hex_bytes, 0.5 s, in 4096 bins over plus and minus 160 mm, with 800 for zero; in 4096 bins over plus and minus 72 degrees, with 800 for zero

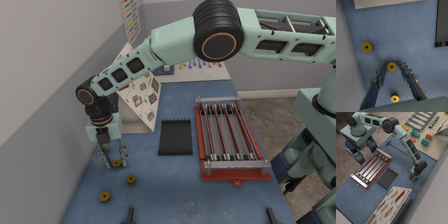R -226 538 489, 0 100 0, 99 0 10, 42. Base. Camera 564, -5 57 82, 100 8 0

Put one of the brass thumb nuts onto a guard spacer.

8007FE806800800800DA2800800800
